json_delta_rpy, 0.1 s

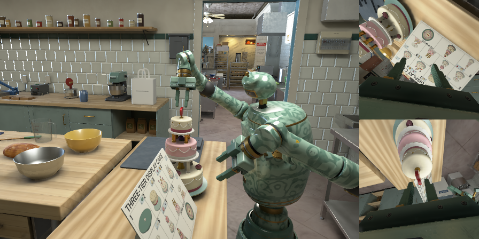R 490 99 416, 6 40 -91, -98 17 1, 28. L 358 433 271, 59 -42 -69, 9 88 -46, 65. Base. Camera 488 1198 637, 1 -97 -26, -100 -1 1

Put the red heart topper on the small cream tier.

{"right": {"position": {"x": 2.8, "y": -14.8, "z": -0.1}, "rotation": {"roll": 0.0, "pitch": 0.1, "yaw": 0.0}, "grip": 0.37}, "left": {"grip": 0.59}}
